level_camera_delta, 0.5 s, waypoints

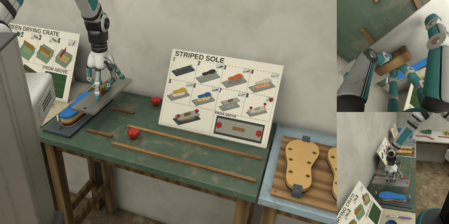R -246 628 1221, 0 100 0, -93 0 37, 18, tips 0 -17 146, 89 -29 145, 9 14 146, -8 15 146, -98 -32 141. Base. Camera 767, 1 52 85, 100 -1 0

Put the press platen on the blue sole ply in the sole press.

R411505508499501501485t500521486i499500500m495481489r504481489l498499499 B500500500
